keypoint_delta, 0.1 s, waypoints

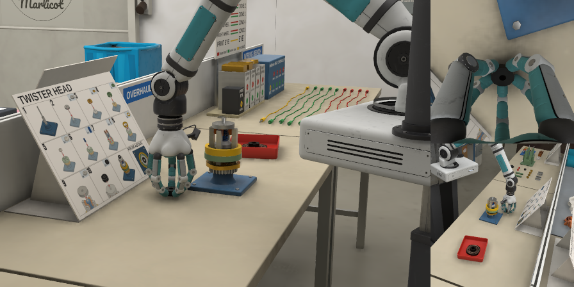R -104 474 1463, 0 100 0, -1 0 -100, 28, tips 0 -22 146, 21 -7 146, 13 19 146, -12 17 146, -20 -7 146. Camera 490, 0 24 97, 100 -1 0

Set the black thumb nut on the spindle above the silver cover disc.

R500490500500500486501500514t500524485i467511476m480472476r520472476l532511476
